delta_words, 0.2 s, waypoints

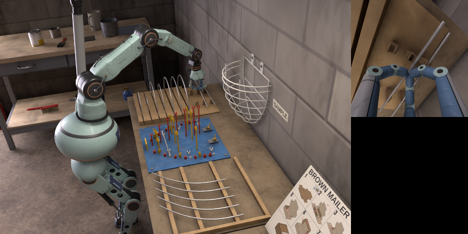R 82 1014 1948, 12 98 13, 97 -14 18, 2, tips 0 -12 132, 6 4 132, -6 4 132. Base. Camera 1871, -4 53 85, 100 7 0

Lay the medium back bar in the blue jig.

R right 5 up 25 near 5 cw 2 close 2t500503498i497498498m504497497 B500500500
